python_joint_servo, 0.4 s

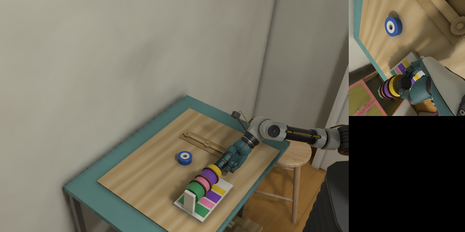R joints -6 29 114 62 -56 113, 466 -204 94, 49 87 1, 35 -19 -92, 25, tips 15 27 124, 24 67 125, 6 67 124, -9 40 61, -21 40 55. Torso joints 386. Base. Camera 501 689 1021, 11 -78 -62, -99 -15 2
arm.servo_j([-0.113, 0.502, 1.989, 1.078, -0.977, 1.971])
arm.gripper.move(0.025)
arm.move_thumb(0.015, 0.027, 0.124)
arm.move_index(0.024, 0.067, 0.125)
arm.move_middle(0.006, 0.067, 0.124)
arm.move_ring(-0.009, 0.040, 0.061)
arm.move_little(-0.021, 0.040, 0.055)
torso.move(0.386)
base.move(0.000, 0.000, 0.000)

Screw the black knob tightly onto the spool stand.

arm.servo_j([0.189, 0.560, 1.661, 1.570, -1.538, 2.526])
arm.gripper.move(0.011)
arm.move_thumb(0.016, 0.038, 0.121)
arm.move_index(0.023, 0.063, 0.124)
arm.move_middle(0.006, 0.063, 0.123)
arm.move_ring(-0.010, 0.041, 0.058)
arm.move_little(-0.021, 0.041, 0.053)
